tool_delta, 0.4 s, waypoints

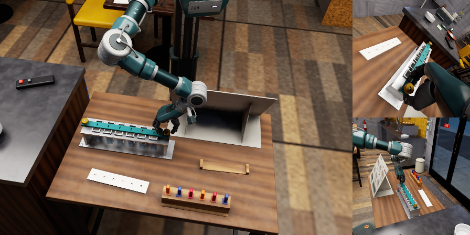R -2 970 775, 0 100 -1, -100 0 2, 31, tips 15 24 124, 24 70 125, 6 69 125, -10 40 66, -22 39 59. Base. Camera 1099, 3 75 66, 100 -4 0

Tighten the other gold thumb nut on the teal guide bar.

R499500500500499439499t500499500i500500500m500500500r500500500l500501500 B500500500
